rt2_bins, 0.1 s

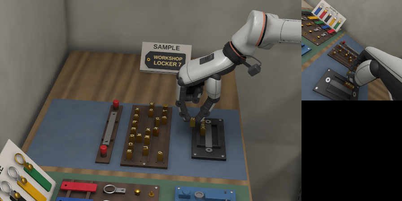R 514 -140 76, 5 2 -100, 94 32 6, 0, tips 21 51 176, 23 81 177, 9 62 96, -14 58 85, -30 57 77. Base. Camera 170 947 799, 34 -79 -51, -91 -41 3

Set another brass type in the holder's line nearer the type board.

0 121 127 123 128 128 127 254 128 128 128 128 128 128 128 128 127 128 128 127 128 128 127 128 128 128
